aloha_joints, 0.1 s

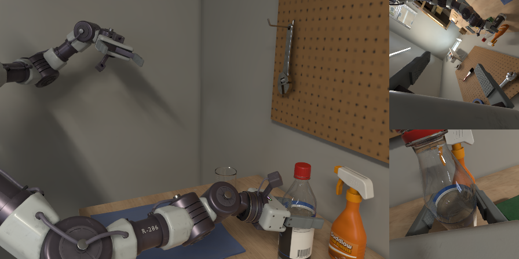R joints 42 30 -43 69 10 -32 -132, 809 -318 124, 96 -14 -26, -14 -99 0, 71. L joints 75 59 -40 95 -61 52 -90, 509 180 455, 4 -98 -17, 93 10 -35, 104. Torso joints 798. Camera 304 -829 517, 38 88 -28, 92 -40 0
[1.317, 1.036, -0.694, 1.650, -1.058, 0.902, -1.579, 1.00, 0.735, 0.523, -0.745, 1.209, 0.176, -0.556, -2.307, 0.68, 0.798]

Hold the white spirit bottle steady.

[1.315, 1.037, -0.693, 1.651, -1.057, 0.902, -1.578, 1.00, 0.734, 0.525, -0.745, 1.216, 0.175, -0.561, -2.307, 0.84, 0.798]
